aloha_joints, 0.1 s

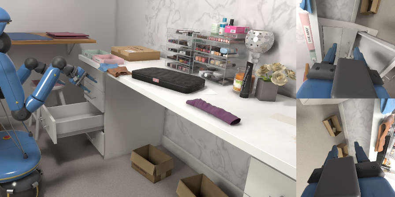R joints 5 5 143 4 -97 -93, 521 -242 686, 78 -1 -63, 63 0 78, 55. L joints -49 -3 140 -40 -88 -59, 446 16 668, 87 -1 -50, -50 0 -87, 55. Torso joints 272. Base. Camera 1 -1637 1126, 52 79 -32, 85 -53 6
[-0.849, -0.051, 2.445, -0.698, -1.542, -1.037, 0.58, 0.094, 0.087, 2.492, 0.068, -1.690, -1.617, 0.58, 0.272, 0.000, 0.000, 0.000]

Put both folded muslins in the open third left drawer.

[-0.866, 0.054, 2.382, -0.736, -1.536, -1.056, 0.58, 0.107, 0.109, 2.490, 0.083, -1.642, -1.622, 0.58, 0.272, 0.000, 0.000, 0.000]
